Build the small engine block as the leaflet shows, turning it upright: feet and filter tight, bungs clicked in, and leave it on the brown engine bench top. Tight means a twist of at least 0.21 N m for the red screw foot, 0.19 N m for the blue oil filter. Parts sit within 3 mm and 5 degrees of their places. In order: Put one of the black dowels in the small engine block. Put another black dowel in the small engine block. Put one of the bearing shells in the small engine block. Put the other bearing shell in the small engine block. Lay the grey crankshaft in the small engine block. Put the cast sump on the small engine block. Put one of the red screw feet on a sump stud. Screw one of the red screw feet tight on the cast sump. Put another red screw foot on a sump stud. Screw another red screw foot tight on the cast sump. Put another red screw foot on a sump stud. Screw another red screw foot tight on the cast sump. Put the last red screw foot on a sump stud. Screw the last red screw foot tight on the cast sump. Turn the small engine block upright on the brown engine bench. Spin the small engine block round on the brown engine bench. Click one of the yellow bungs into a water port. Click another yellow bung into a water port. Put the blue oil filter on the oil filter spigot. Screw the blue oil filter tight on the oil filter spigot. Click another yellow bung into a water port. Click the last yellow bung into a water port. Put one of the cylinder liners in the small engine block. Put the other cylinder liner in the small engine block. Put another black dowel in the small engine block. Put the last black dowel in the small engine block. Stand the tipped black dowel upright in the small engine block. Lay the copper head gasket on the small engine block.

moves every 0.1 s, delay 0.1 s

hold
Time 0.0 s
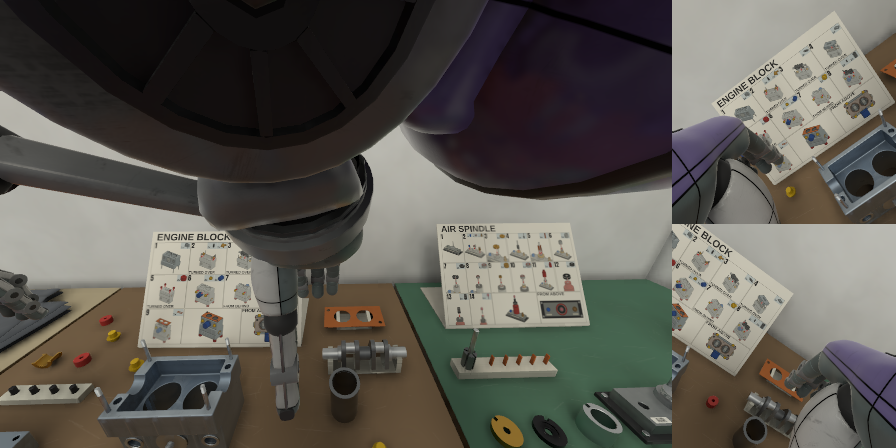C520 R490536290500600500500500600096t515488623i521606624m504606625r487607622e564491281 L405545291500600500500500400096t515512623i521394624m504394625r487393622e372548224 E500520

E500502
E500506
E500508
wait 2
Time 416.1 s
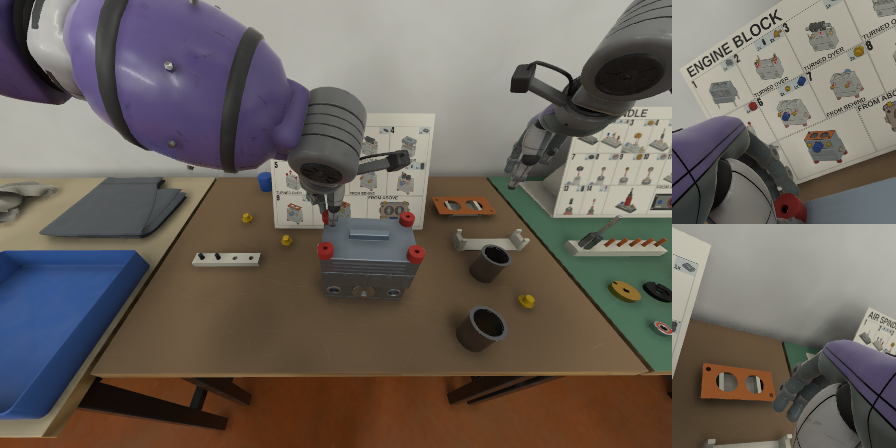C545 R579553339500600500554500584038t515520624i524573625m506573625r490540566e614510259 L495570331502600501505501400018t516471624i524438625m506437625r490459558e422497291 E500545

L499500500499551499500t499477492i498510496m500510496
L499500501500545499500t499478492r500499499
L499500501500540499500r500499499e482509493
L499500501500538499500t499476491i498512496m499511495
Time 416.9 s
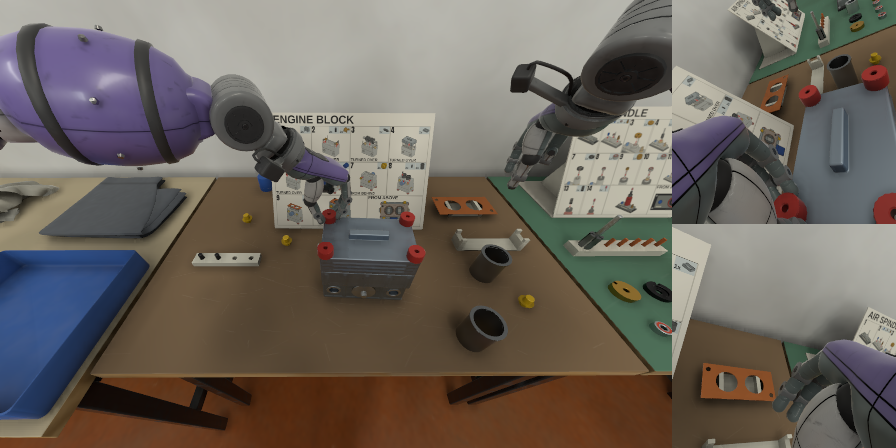C545 R579553339500600500554500584038t515520624i524573625m506573625r490540566e614510259 L495570331502600498407501462018t519470624i523437625m506438625r490457556e407515289 E500545

hold
hold
Lt494473489m500511495
hold
hold
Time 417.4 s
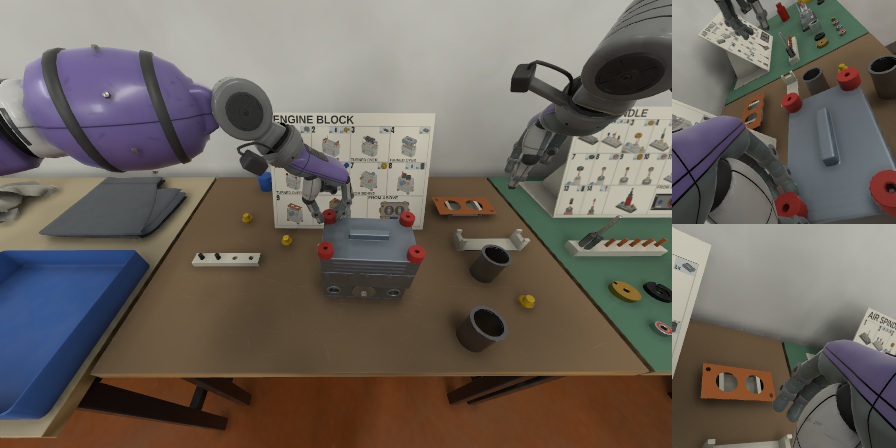C545 R579552339500600500554500584038t515520624i524573625m506573625r490540566e614510259 L495570331502600498405501470018t520470624i523437625m506438624r490457556e407517289 E500545

Lt492473489i498515495
hold
hold
L500499499500504500500
L500499499500520501500t492474490i499514495
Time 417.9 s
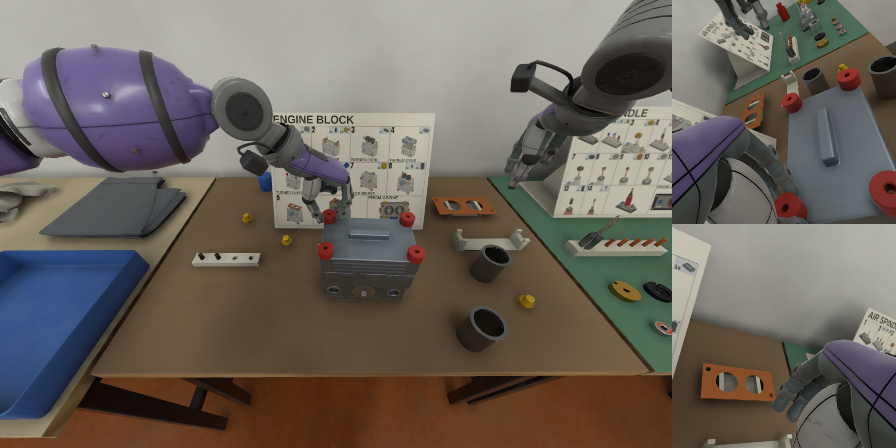C545 R579552339500600500554500584038t515520624i524573625m506573625r490540566e614510259 L495570331502600498404501471018t519470624i523437625m505438625r490457556e407517289 E500545

L501499499500535500500
L501499499500528499500
L501499499500512500500t491475490m501510496
hold
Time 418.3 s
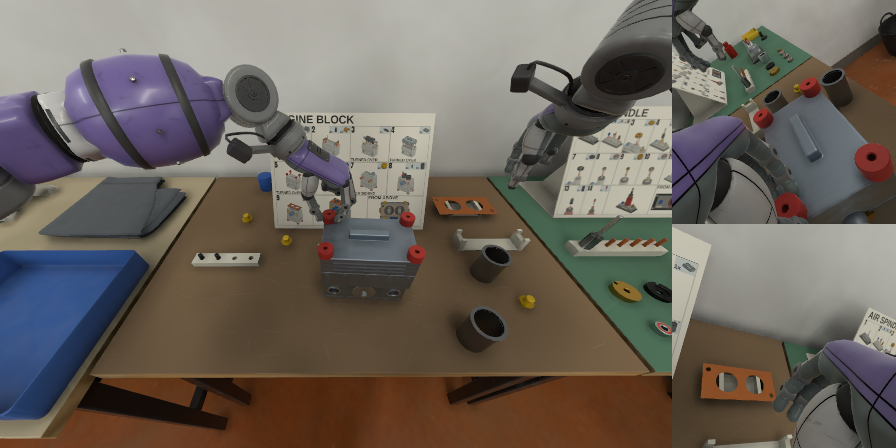C545 R579553339500600500554500584038t515520624i524573625m506573625r490540566e614510259 L495570331502600497400502503018t519471624i524437625m505438625r490457556e411522292 E500545

Lt489475490i498513496
L500499499
L500499499500505500500
L500499499500522500500
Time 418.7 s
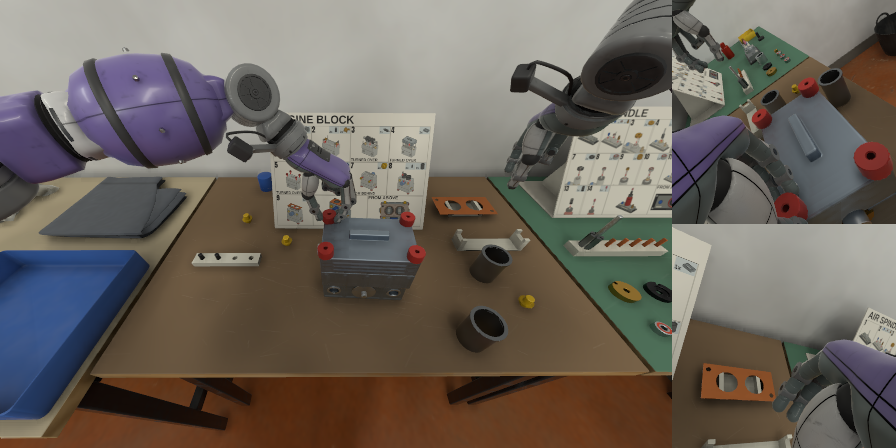C545 R579552339500600500554500584038t515520624i524573625m506573625r490540566e614510259 L495570331501600498400501506018t519471624i524437626m506438625r490457556e412523293 E500545

L500499498500535500500t488476491i498513496m500509496e528506515
L501499498499526500500t488477491
hold
L500499497500503501500t491478492i498513496
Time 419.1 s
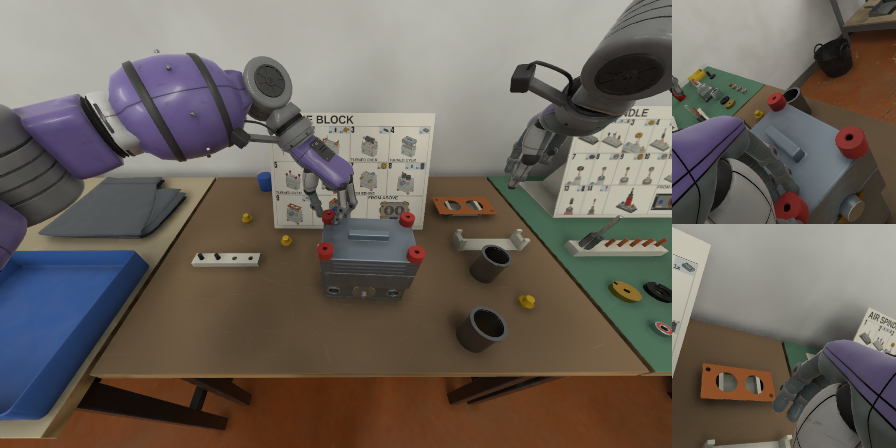C545 R579553339500600500554500584038t515520624i524573625m506573625r490540566e614510259 L495570331500600497407502537018t516471624i524437626m505438625r490457556e418524296 E500545

hold
hold
L500499498500520501500
L500499498500537500500
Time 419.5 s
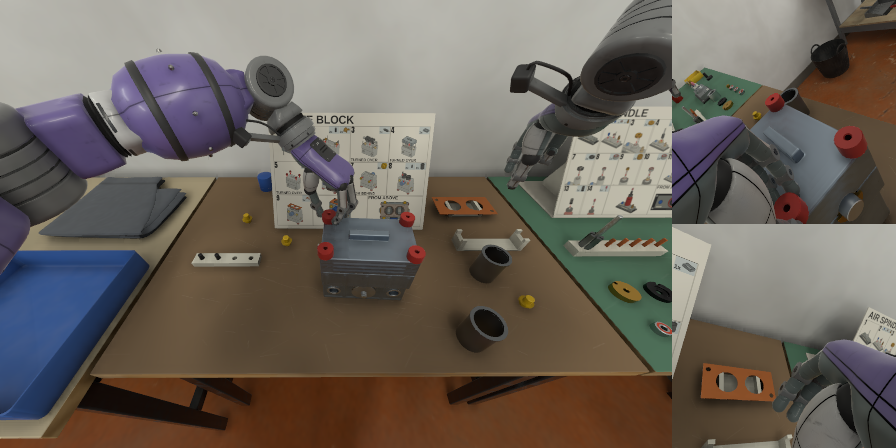C545 R579553339500600500554500584038t515520624i524573625m506573625r490540566e614510259 L495569332500600498411501546018t515470624i525437626m505438625r490457556e422525298 E500545

L500499498499530500500
L500499497t491479492m502507497
Li498512496
hold
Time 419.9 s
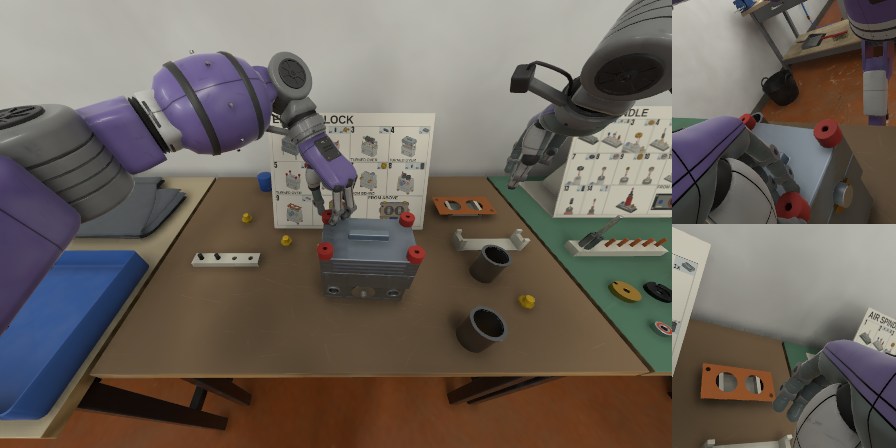C545 R579553339500600500554500584038t515520624i524573625m506573625r490540566e614510259 L495569332500600498426501567018t518471624i525437626m505439625r490457556e429526300 E500545

hold
Lt495486496i498508497m501504498
Lt497496499i499502499m500501499
L498498497t499501500i500499500m500499500
L498497497t499501500i500499500m500498500
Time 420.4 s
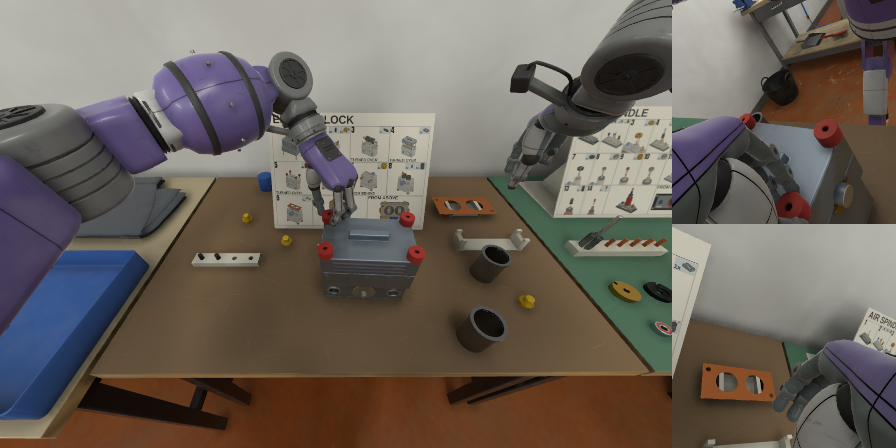C545 R579553339500600500554500584038t515520624i524573625m506573625r490540566e614510259 L495569331500600498426501567019t519472625i524436626m505440625r490457556e429526300 E500545

L499497498500501501500t499501500i500498500m500497500
Lt500501499i500497500
L500498500t499505500i500493500m500493500r500501502
L500495500t498509499i500492500m501491500r500501505
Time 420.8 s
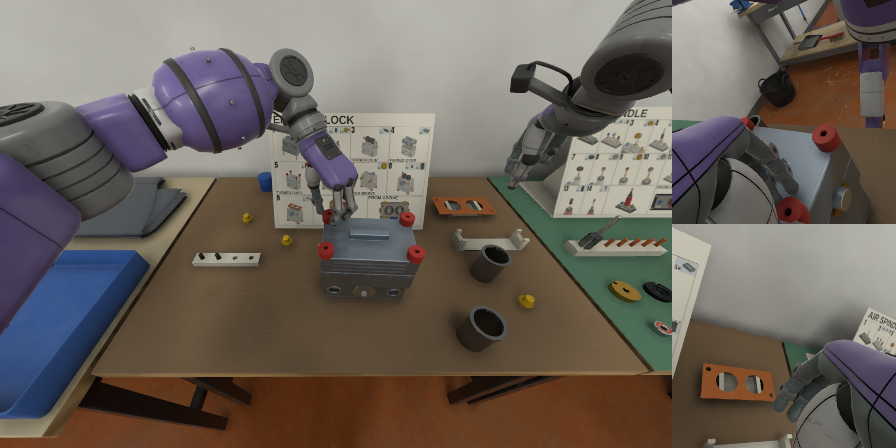C545 R579553339500600500554500584038t515520624i524573625m506573625r490540566e614510259 L495568331499600497427501568026t518475624i525433626m505435625r490457556e429525300 E500545

L499489500t497506500i499494500r500503506e499491499
L499484500t498502500r500502506
L500484500t498499500r500501505
L501489500r500500504
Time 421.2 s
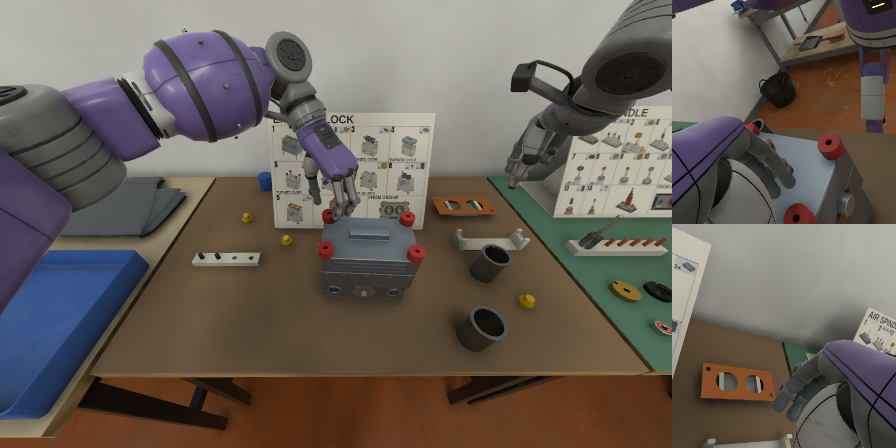C545 R579552339500600500554500584038t515520624i524573625m506573625r490540566e614510259 L495562331499600498427501568038t516481624i524427626m506427625r490460563e429522300 E500545

hold
L500499500
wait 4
L500501501
hold
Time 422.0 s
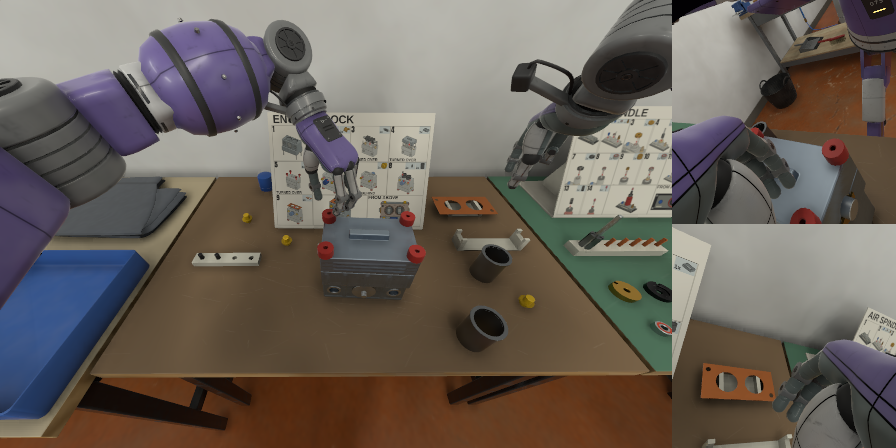C545 R579552339500600500554500584038t515520624i524573625m506573625r490540566e614510259 L495561331499600497426501568038t515480624i524427626m506427625r490460566e430521300 E500545

hold
hold
L500494500t500498500i500502500
L501490502500499500500t500494499i500504499m500503499r500500499
L504495513500496500500t500499500i500502500m501500500r500500501
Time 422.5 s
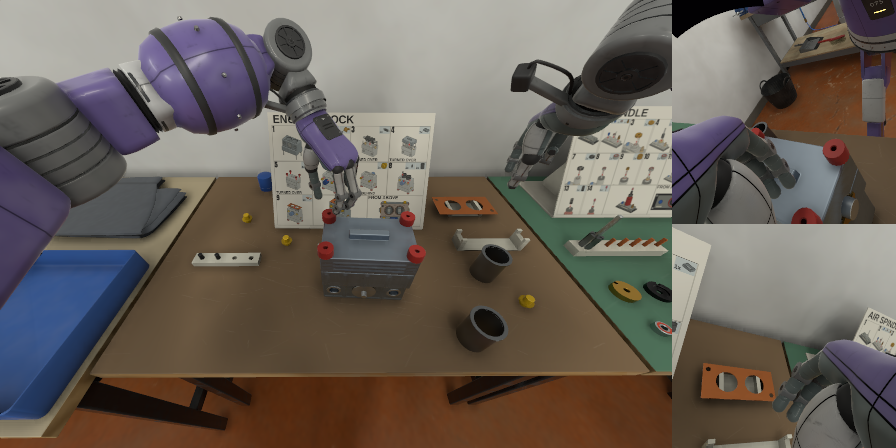C545 R579552339500600500554500584038t515520624i524573625m506573625r490540566e614510259 L495560331499600498426501568037t515479624i524428626m506427625r490460566e430521300 E500545

L508506525500492500500m500500501
L511518532501490500500i500499500m500499501r500500501
L512527534501489500500i500499500
L513534531501487500500e527513503
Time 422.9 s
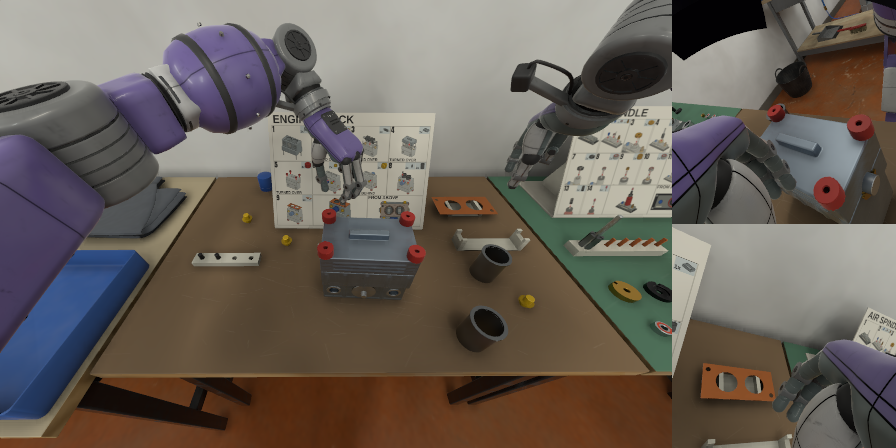C545 R579552339500600500554500584038t515520624i524573625m506573625r490540566e614510259 L499565344499600497418501557035t515478624i524429625m506428626r490460566e441524303 E500545

L515538523502485500500e517515502
L516541510502484500500e498518499
L516543497502483500500
L513540490502485500500
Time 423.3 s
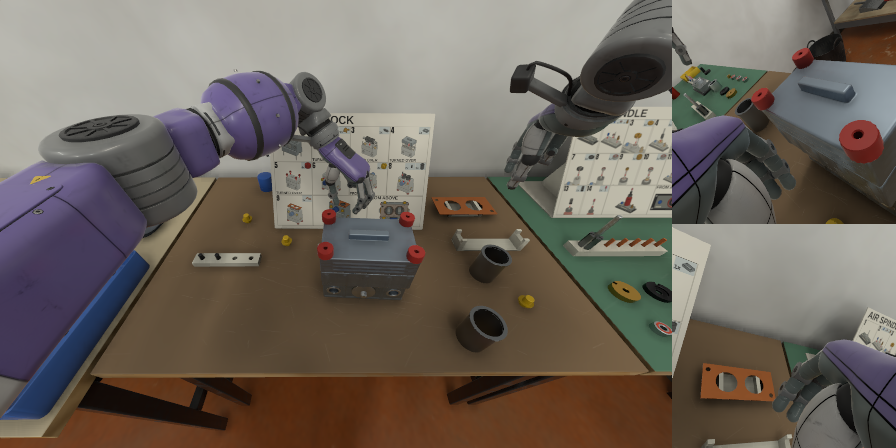C545 R579553339500600500554500584038t515520624i524573625m506573625r490540566e614510259 L506583349499600499407500537035t515478624i524428626m506428626r490460566e442531303 E500545

L511536488502489499500
L507528492501493499500
L503518497
L500509500
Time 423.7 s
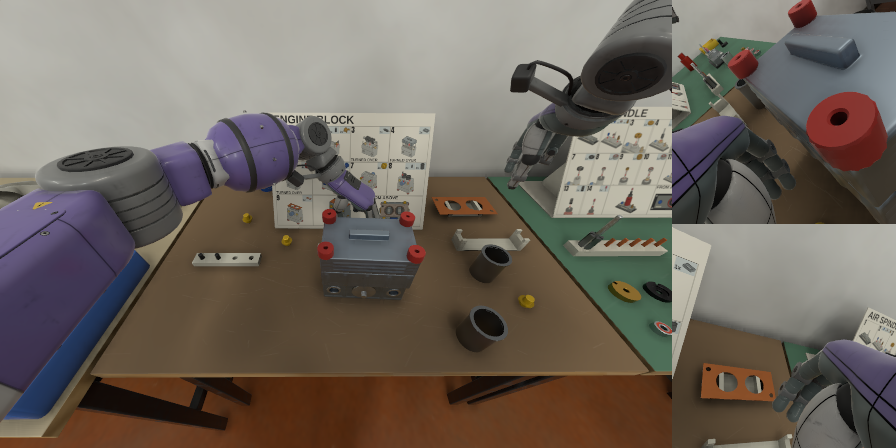C545 R579552339500600500554500584038t515520624i524573625m506573625r490540566e614510259 L509594346500600500403500526035t515478624i524428626m506428626r490460566e438537302 E500545

hold
hold
hold
L499503500
L498507501
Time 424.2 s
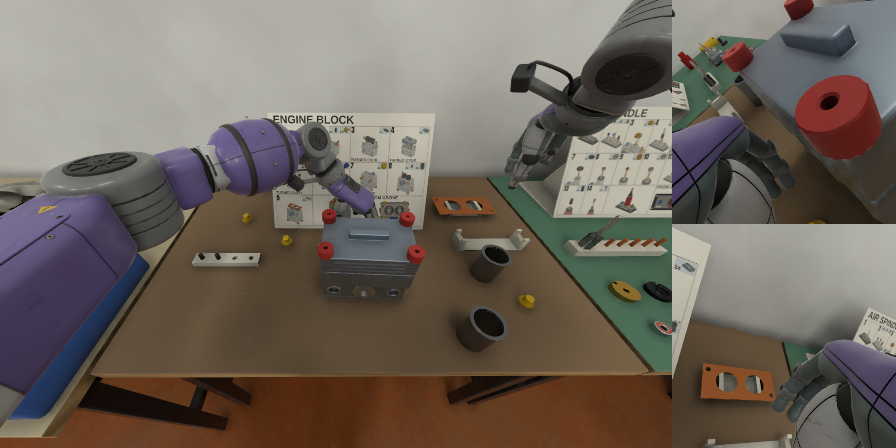C545 R579552339500600500554500584038t515520624i524573625m506573625r490540566e614510259 L509595346500600500403500526035t515478624i524428626m506428626r490460566e438538302 E500545

L497512501e501503500
L496517501
L496519501
L499518500
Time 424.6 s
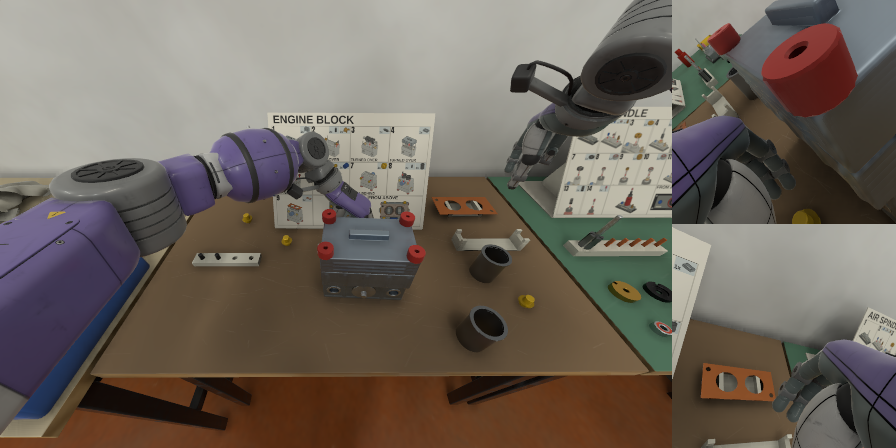C545 R579552339500600500554500584038t515520624i524573625m506573625r490540566e614510259 L507601346500600500403500526035t515478624i524428626m506428626r490460566e438540301 E500545

L500513500
L500509501
hold
hold
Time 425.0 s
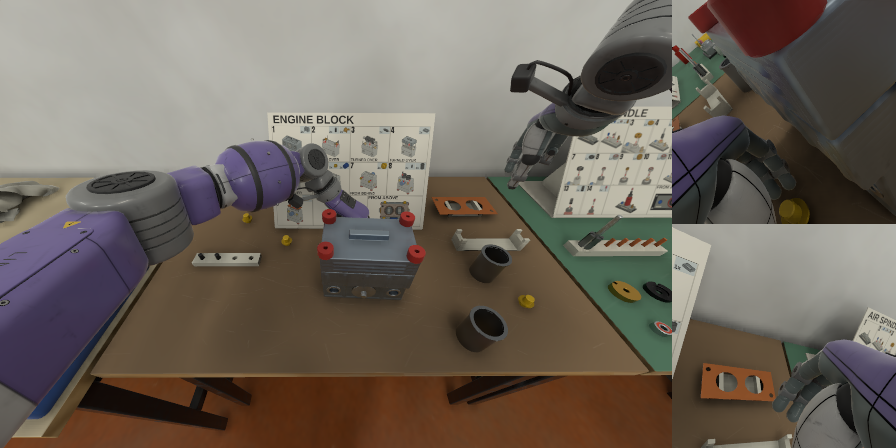C545 R579552339500600500554500584038t515520624i524573625m506573625r490540566e614510259 L507606346500600500403500526035t515478624i524428626m506428626r490460566e439543301 E500545

hold
Lt500495500i500505500m500505500
hold
Li500506500m500505500
Lt500496500i500506500m500506500
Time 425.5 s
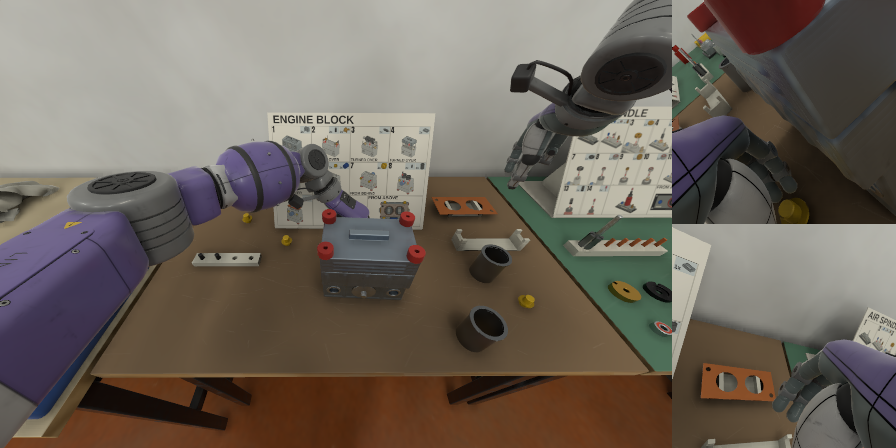C545 R579552339500600500554500584038t515520624i524573625m506573625r490540566e614510259 L507606346500600500403500526026t515474624i524433626m506432626r490460566e439544301 E500545

Lt500497500i500506500m500505500
Lt500497500i500506500m500506500
Lt500496500i500506500m500506500
Lt500496500i500506500m500506500
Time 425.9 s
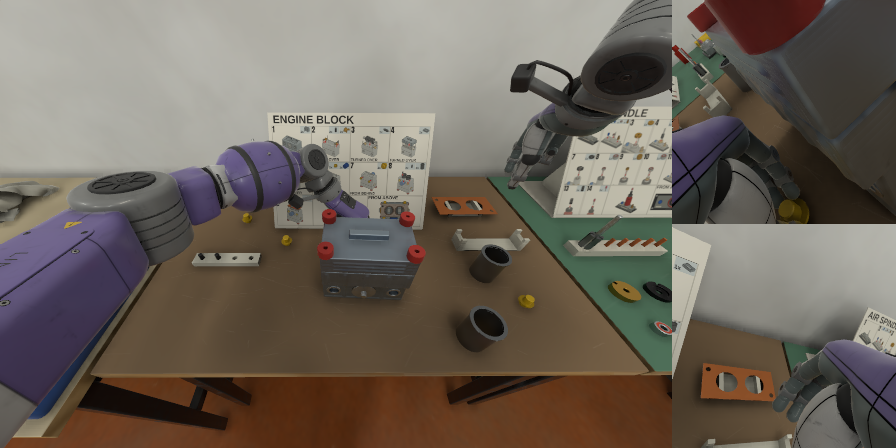C545 R579552339500600500554500584038t515520624i524573625m506573625r490540566e614510259 L507606346500600500403500526016t515471624i524440626m506439626r490460566e439544301 E500545

Lt500496500i500506500m500506500
Lt500496500i500506499m500506499
Lt500499500i500502499m500501499
Lt501490497i499504498m500504498r500500498
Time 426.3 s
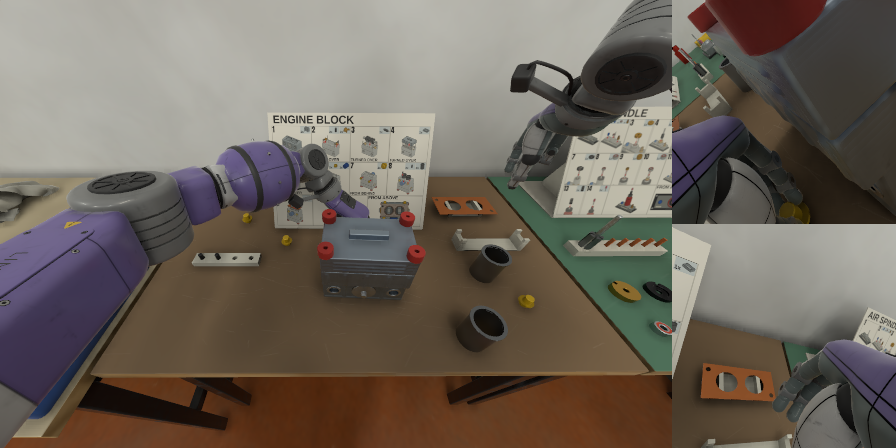C545 R579552339500600500554500584038t515520624i524573625m506573625r490540566e614510259 L507606346500600500403500526009t515469625i524445626m506444626r490460566e439544301 E500545

Lt502481494i498507497m500507496r500500497
Lt502476491i497511496m499510495r500500497
L500499500t502478492r500500497
L500497500i497513495m499512494r500500497
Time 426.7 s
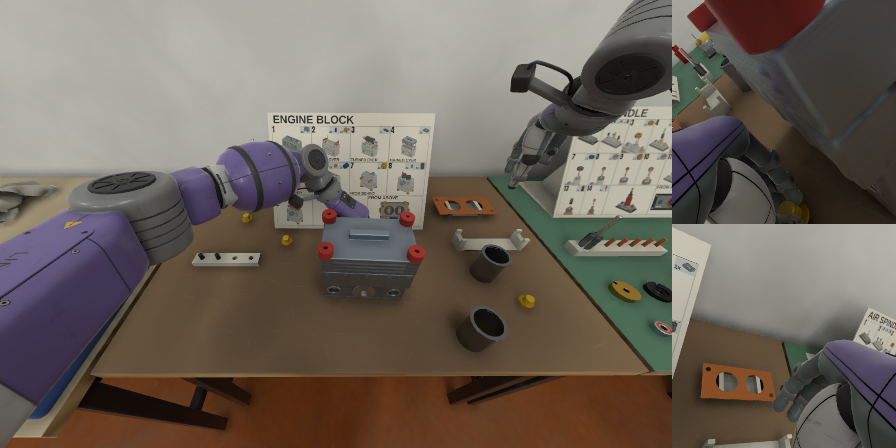C545 R579552339500600500554500584038t515520624i524573625m506573625r490540566e614510259 L507606346500600500403500526007t515466624i524445626m506444625r490460563e439544301 E500545

L500493500r500500497
L500488500t503479492r500500497
L500488500
L500491500r500499497
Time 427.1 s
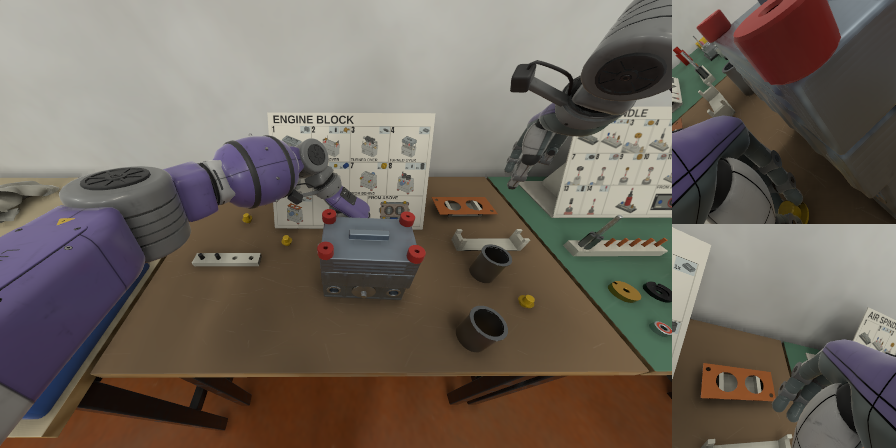C545 R579552339500600500554500584038t515520624i524573625m506573625r490540566e614510259 L507602346500600500404500526006t515466624i524445625m506444625r490460559e438542301 E500545

L500495500
hold
L500499500r500499499
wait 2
L498500500500499500500r500499499
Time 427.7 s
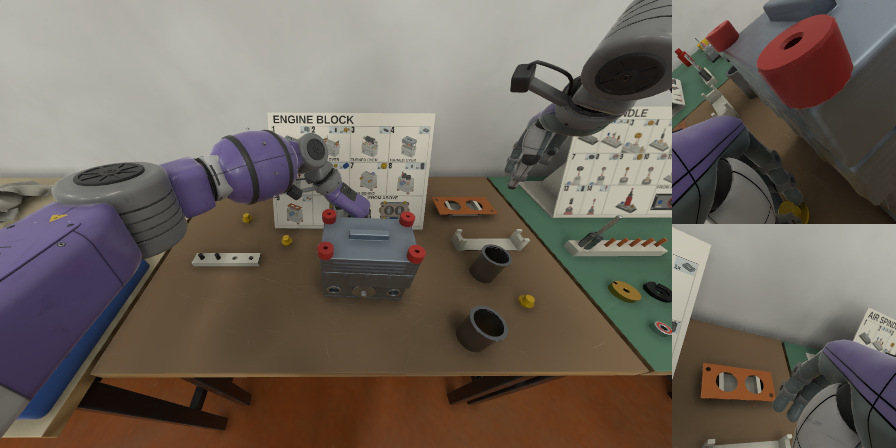C545 R579552339500600500554500584038t515520624i524573625m506573625r490540566e614510259 L507601346500600500403500526006t515466624i524445625m506444625r490458557e438541301 E500545

L496500501500496500500
L493501503500492500500
L490501504499489500500e486496498
L487501504499486500500e481495497
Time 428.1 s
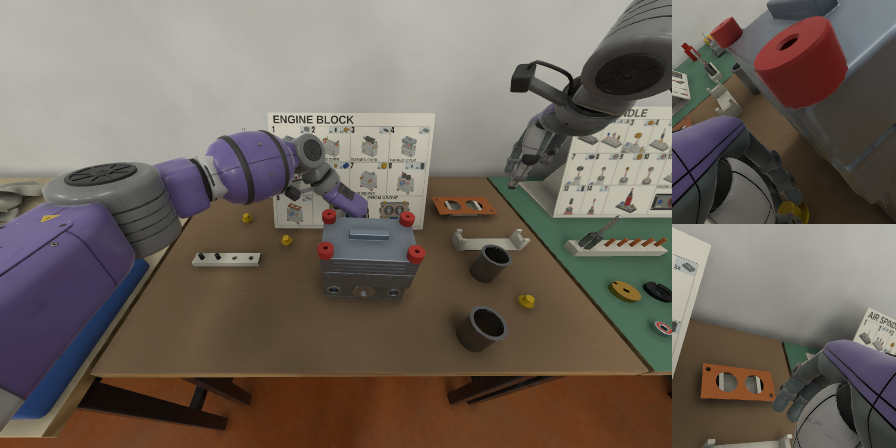C545 R579552339500600500554500584038t515520624i524573625m506573625r490540566e614510259 L506601347500600500402500520006t515466624i524445625m506444625r490457556e436541301 E500545

L487503504499486500500e482498496
L490509503500490500500e487502496
L495514502500495500500e496505498
L498513501
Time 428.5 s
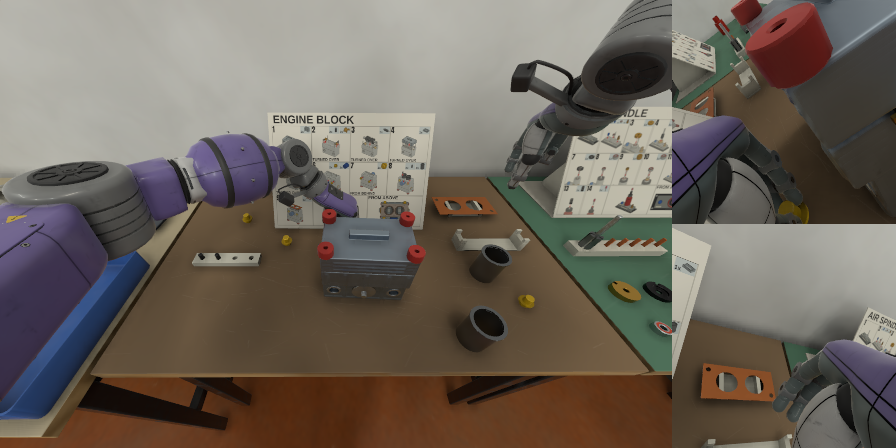C545 R579552339500600500554500584038t515520624i524573625m506573625r490540566e614510259 L501604348500600499400500502006t515466624i524445625m506444625r490457556e429541299 E500545

L500507501
L500503500
hold
hold
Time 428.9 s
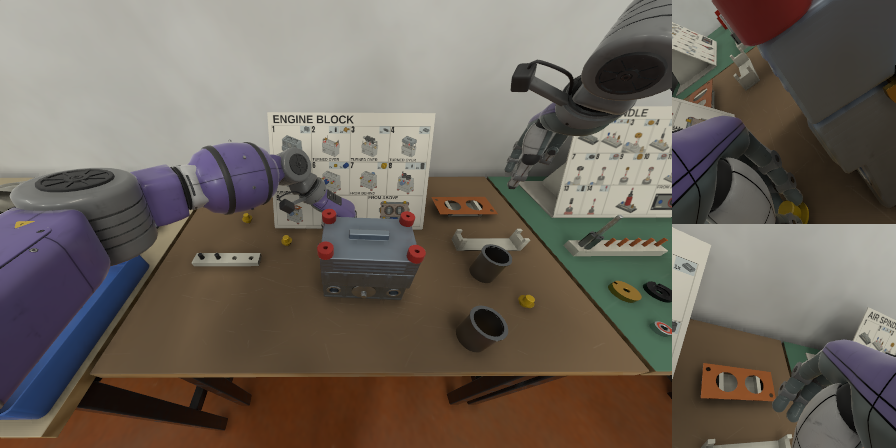C545 R579552339500600500554500584038t515520624i524573625m506573625r490540566e614510259 L500606349500600499400500501006t515466624i524445625m506444625r490457556e429542299 E500545

Lt502489497i498506498m500506498
Lt499500500i500501500m500501500
Lt500501500i500499500m500499500
Lt500501500i500498500m500498500
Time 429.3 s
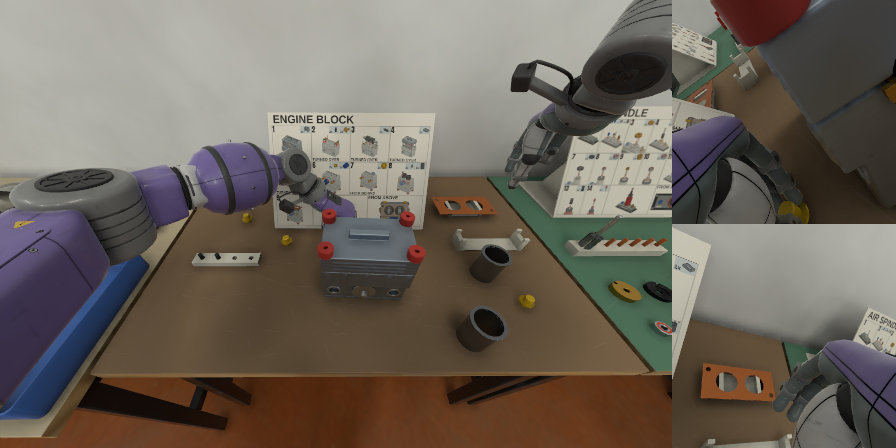C545 R579552339500600500554500584038t515520624i524573625m506573625r490540566e614510259 L500606349500600499400500501008t515467624i524445626m506444626r490457556e429542299 E500545

Lt500501500i500497500m500497500
Lt500502500i500497500m500497500
Lt500508500i501487500m500489500r500501504
Lt500511500i500485500m500483500r500501505
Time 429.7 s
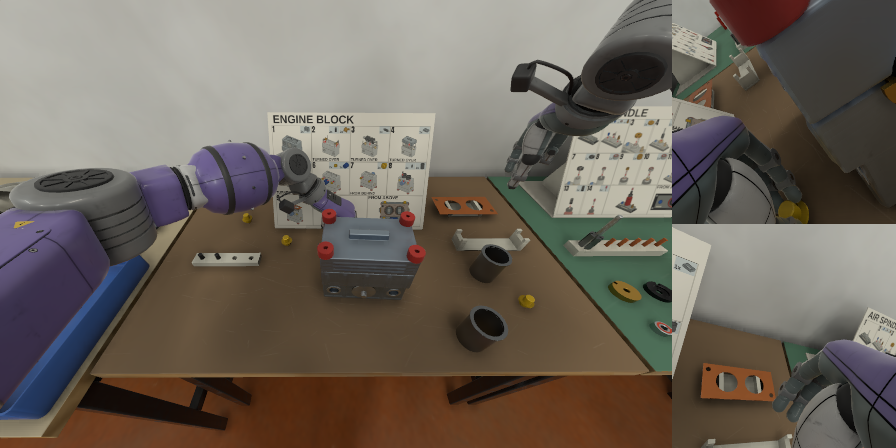C545 R579552339500600500554500584038t515520624i524573625m506573625r490540566e614510259 L500606349500600499400500501013t515470624i524442626m506441625r490457556e429542299 E500545

Lt500508500i499488500m500485500r500501506
Lt500503500m500494500r500501505
Lm500501500r500501505
hold
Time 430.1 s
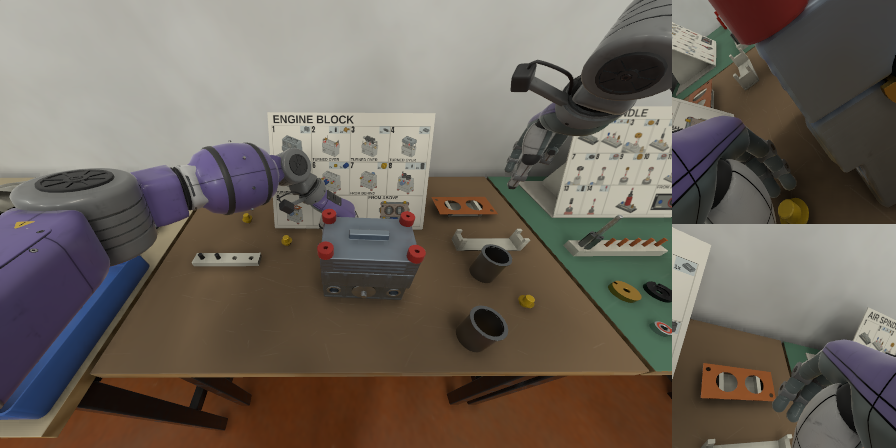C545 R579552339500600500554500584038t515520624i524573625m506573625r490540566e614510259 L500606349500600499400500501037t514479624i524428626m506425625r490459562e429542299 E500545

hold
hold
L500498500
L500495500
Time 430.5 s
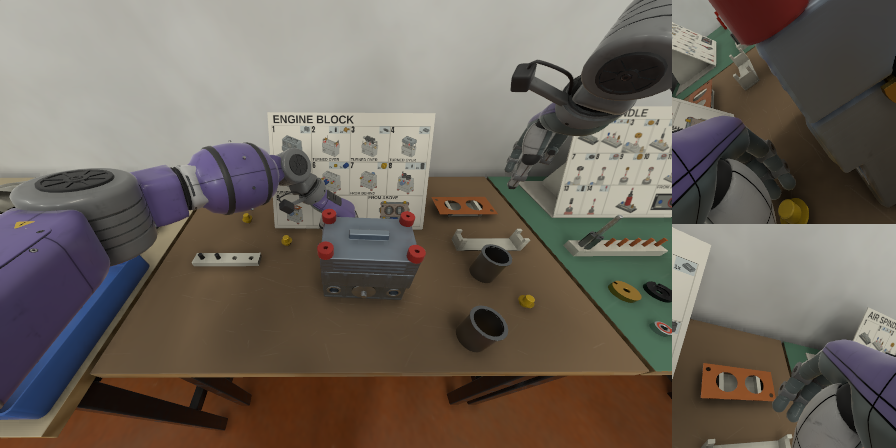C545 R579552339500600500554500584038t515520624i524573625m506573625r490540566e614510259 L500606349500600499400500501035t515478625i523428626m506428625r490459566e429542299 E500545

L500488500
L500481500
L495475506
L486474514
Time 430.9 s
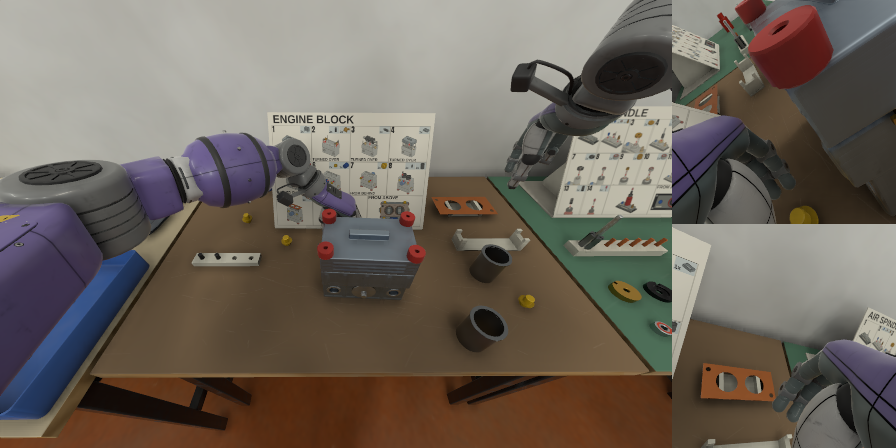C545 R579552339500600500554500584038t515520624i524573625m506573625r490540566e614510259 L500600349500600499400500501035t515478625i523428626m506428625r490459566e428539299 E500545

L479476521
L475481525
L478486522
L484491515
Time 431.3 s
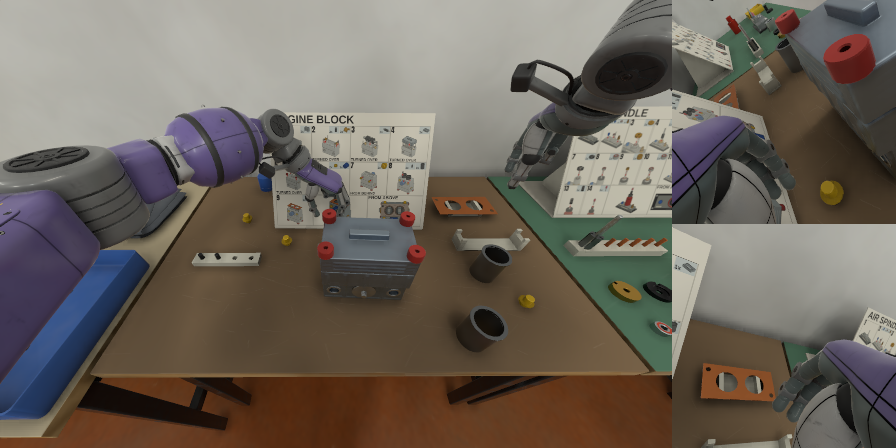C545 R579552339500600500554500584038t515520624i524573625m506573625r490540566e614510259 L491591358500600499400500501035t515478625i523428626m506428625r490459566e429536300 E500545

L492495509
hold
hold
L499500500500499500500
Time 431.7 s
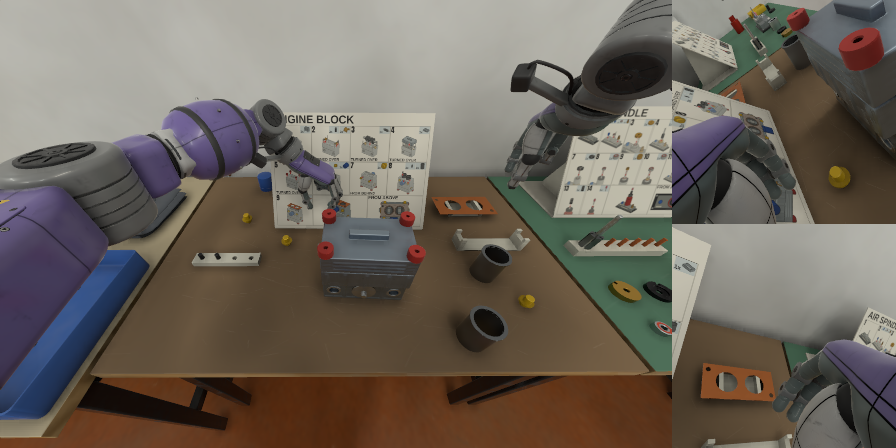C545 R579552339500600500554500584038t515520624i524573625m506573625r490540566e614510259 L488589361500600499400500501035t515478625i523428626m506428625r490459566e431535301 E500545

L499500500
hold
B497497498
B490491493
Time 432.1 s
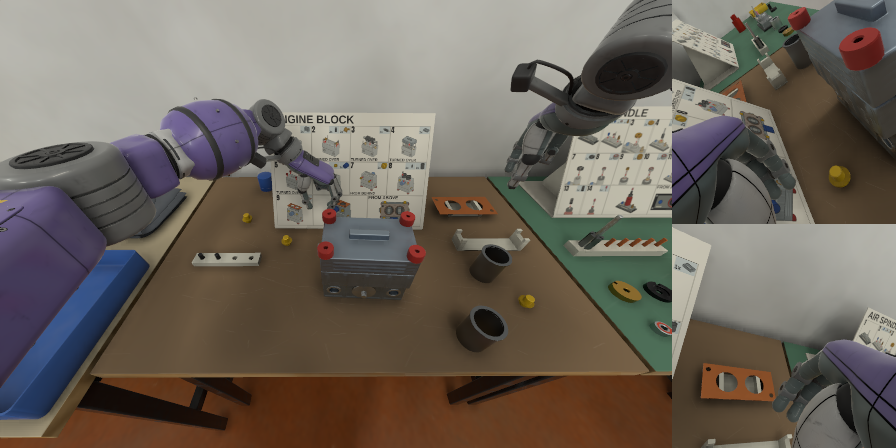C545 R579552339500600500554500584038t515520624i524573625m506573625r490540566e614510259 L488589361500600499400500500035t515478625i523428626m506428625r490459566e431535300 E500545

B482484486
B477480482
B479481484
B488488491
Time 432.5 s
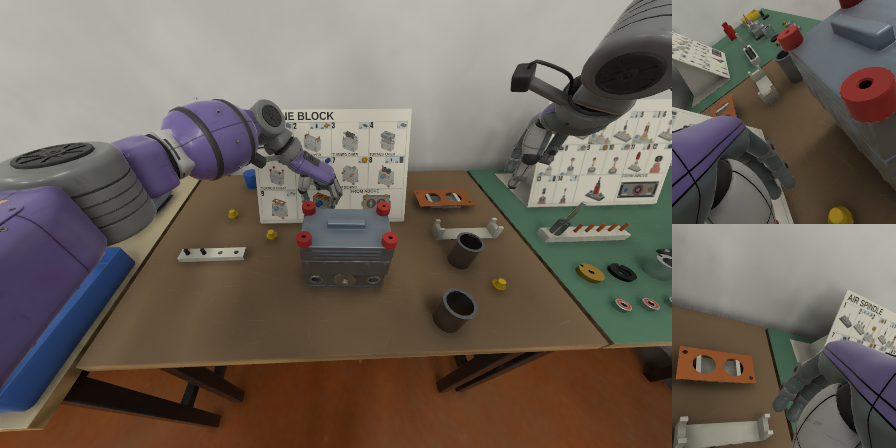C545 R579552339500600500554500584038t515520624i524573625m506573625r490540566e613510260 L488589361500600499400500500035t515478625i523428626m506428625r490459566e430535301 E500545

hold
hold
hold
hold
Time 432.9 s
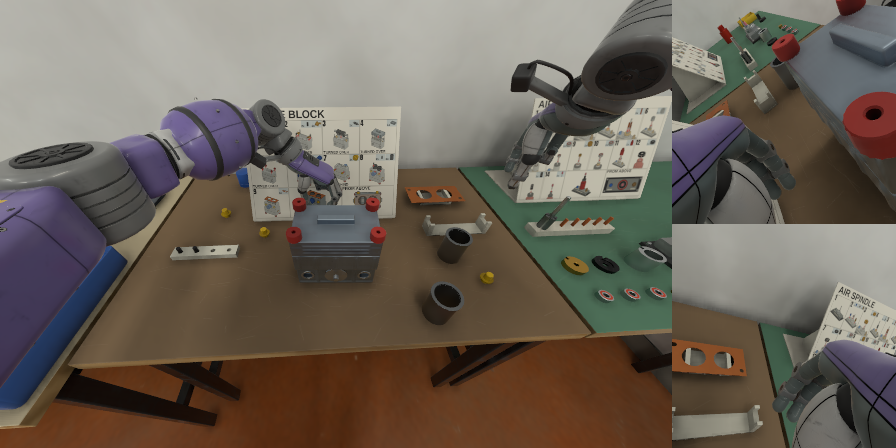C545 R579552339500600500554500584038t515520624i524573625m506573625r490540566e614510259 L488589361500600498400500500035t515478625i523428626m506428625r490459566e431535300 E500545

hold
hold
hold
hold
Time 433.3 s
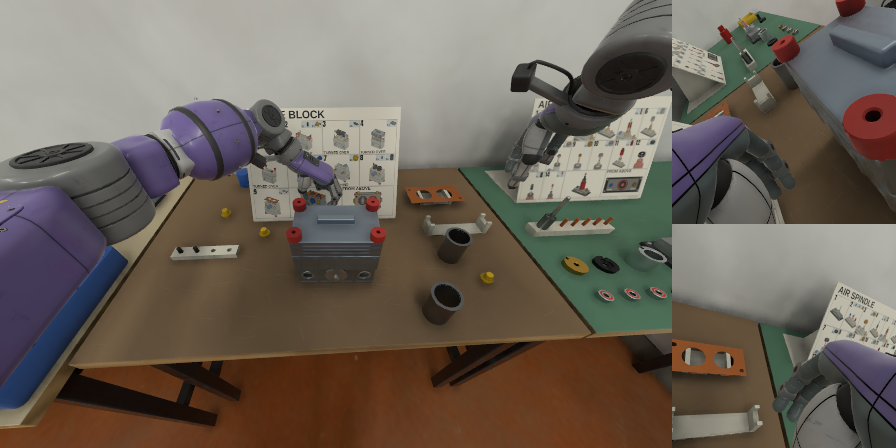C545 R579552339500600500554500584038t515520624i524573625m506573625r490540566e614510259 L488589361500600499400500500035t515478625i523428626m506428625r490459566e431535300 E500545

hold
R498502499500499501500t500496500i500504500m500504500 L500493499500499500500t500503500i500498500m500497500
R496504499501499502500t500491500i500509500m500510500 L499487498499497499500t500508500i500492500m500492500
R492507498501498504500t500486500i500514500m500515500 L496487495496493496500t500514500i500487500m500487500
R489510498502497506500t500483500i500517500m500517500 L494492492494488494500t501517500i500483500m500483500
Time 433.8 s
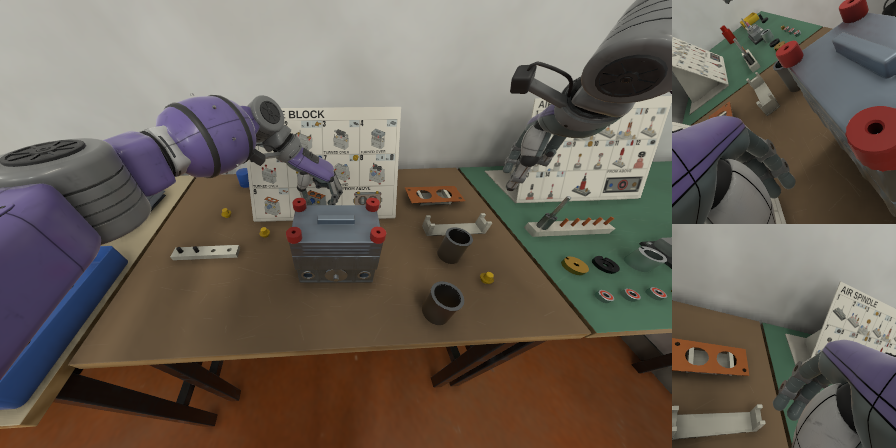C545 R577553338498600501553500585050t515515624i524579625m507580625r490540566e614511259 L488585360501600497400501497045t514483625i523423626m506423625r490459566e427533300 E500545

R485513497502495508500t500482500i499517500m500517500 L493498490492485492500t501518500i500482500m500482500
R482515496503494510500t500482499i499515500m500517500 L492502489492484492500t501518500i500482500m500482500
R480518495503494511500t500486499i499510500m500513500 L492505489492484492500t500516498m500484500
R480518495503494511500i500506500 L492506489492484492500i500493499
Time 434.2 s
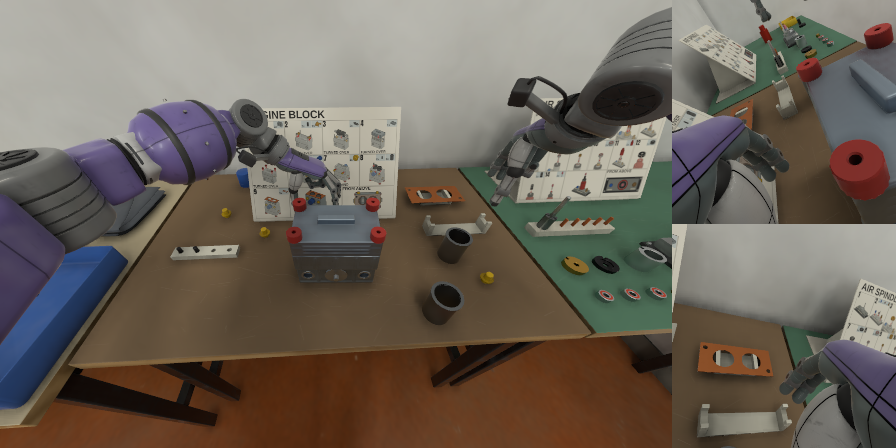C545 R570559337486599504546503589094t515492624i523601625m507601626r490540566e617515256 L485585356514598488404510475090t515505625i524400626m506401626r490459566e416536295 E500545

R480518496503494511500i500504499 L493506489492485491500i500495499e475506485
R480518496503494511500 L493506488492485491500e476504485
R481518496503494511500 L492506488492484492500
R481518496503494511500 L492506488492484492500
